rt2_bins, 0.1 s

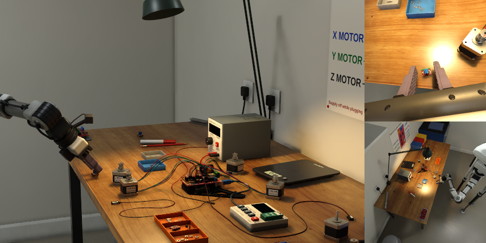R 552 -339 32, 51 -38 -77, -59 -81 1, 34. Base. Camera -990 -1171 548, 92 33 -21, 34 -94 0

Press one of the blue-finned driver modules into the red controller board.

0 128 128 128 128 128 128 175 128 128 128
